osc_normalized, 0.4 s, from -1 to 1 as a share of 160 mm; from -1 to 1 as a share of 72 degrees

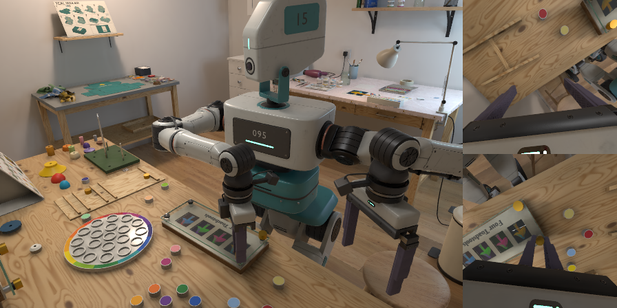R 417 115 54, 0 0 -100, 66 75 0, 21. L 346 394 126, -1 -1 -100, -58 -82 2, 128. Base. Camera 907 479 617, -71 -55 -43, -60 80 -3

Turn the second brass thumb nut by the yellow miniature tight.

[0.000, 0.000, 0.000, 0.000, 0.000, -0.661, 0.81, 0.000, 0.000, 0.000, 0.000, 0.000, 0.000, -1.00, 0.000, 0.000, 0.000]
